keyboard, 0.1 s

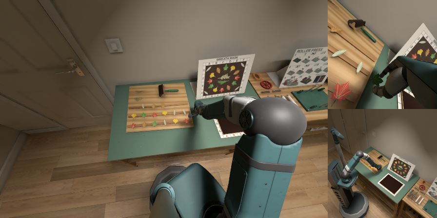R 224 728 400, 2 100 1, 5 -2 100, 18, tips 16 22 124, 15 68 125, 6 44 72. Base. Head 58 60. Camera 788, 0 87 50, 100 0 0

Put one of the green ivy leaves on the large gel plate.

> d30 s4 e4 j1 x2
